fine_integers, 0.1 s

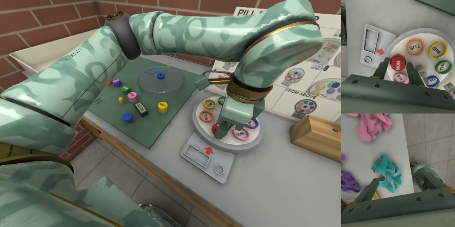R 360 -524 218, 0 0 -100, -100 -1 0, 110. L 463 13 62, 0 0 -100, 100 6 0, 49. Base. Head 32 50. Camera 238 40 330, 54 34 -77, 53 -85 0
35955,-52352,21803,-22249,22131,34,11000,46298,1258,6157,-21485,-22863,-23,4885,0,0,0,5565,8736

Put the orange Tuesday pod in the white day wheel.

35962,-52339,21814,-22250,22132,26,11000,46282,1547,8102,-21486,-22868,-47,4885,12,8,0,5558,8737
